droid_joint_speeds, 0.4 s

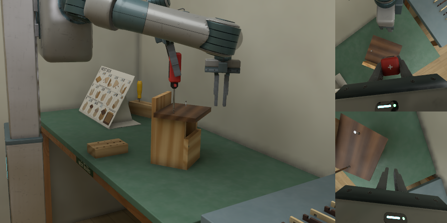R joints 75 42 -83 105 78 -90 0, 585 -217 263, 0 0 -100, 89 -46 0, 20. L joints 108 -7 -103 116 84 -73 107, 425 -156 378, 27 -7 -96, -28 -96 -1, 42. Torso joints 881. Base. Camera -179 -1509 599, 38 89 -25, 92 -38 3

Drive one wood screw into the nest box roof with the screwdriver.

[0.00, 0.00, 0.00, 0.00, 0.00, 0.00, 0.00, 0.84, -0.01, 0.00, -0.01, 0.00, -0.01, 0.00, 0.00, 0.75, 0.000, 0.000, 0.000, 0.000]
